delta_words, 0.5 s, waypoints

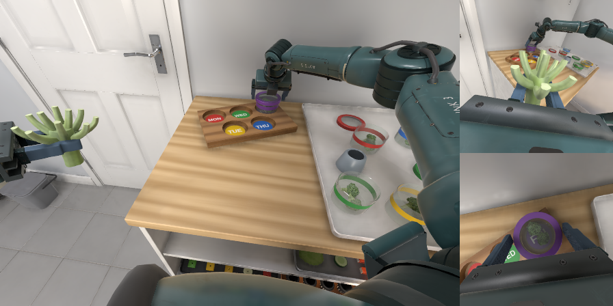R 144 346 681, 5 84 54, 100 1 -10, 101. L -300 235 289, 78 20 59, 60 1 -80, 33. Base. Head -21 43. Camera 1263, 0 68 73, 100 0 0

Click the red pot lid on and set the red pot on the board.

R right 71 up 35 near 17 cw 7 L right 0 close 13 B500500500
